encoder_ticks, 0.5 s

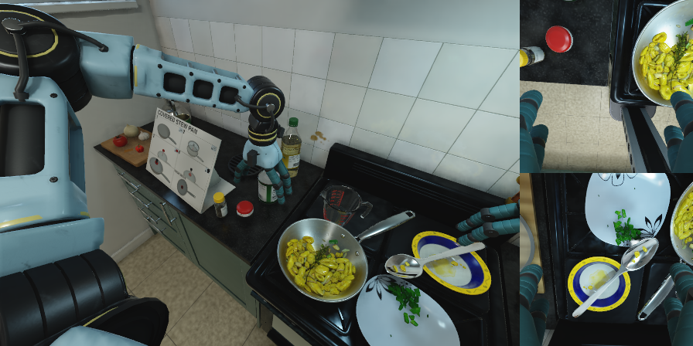R joints 133 33 -136 86 -53 76 124, 527 -222 317, 0 0 -100, 0 100 0, 112, tips 19 -66 131, 19 66 131, -19 66 131, -19 -66 131. L joints 144 46 -145 108 -59 71 -50, 454 248 291, 0 0 -100, 0 -100 0, 112, tips 19 66 131, 19 -66 131, -19 -66 131, -19 66 131. Torso joints 864. Base. Head 33 41. Camera 127 41 666, 63 41 -66, 54 -84 -1
3560,2419,499,3027,1449,2916,3460,112,19,-66,131,19,66,131,-19,66,131,-19,-66,131,3687,2567,397,3281,1377,2857,1477,112,19,66,131,19,-66,131,-19,-66,131,-19,66,131,864,0,0,2048,2423,2514

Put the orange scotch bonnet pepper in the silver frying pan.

3558,2416,499,3024,1450,2916,3460,112,19,-66,131,19,66,131,-19,66,131,-19,-66,131,3685,2568,397,3278,1378,2857,1474,112,19,66,131,19,-66,131,-19,-66,131,-19,66,131,864,-8,99,1915,2423,2513
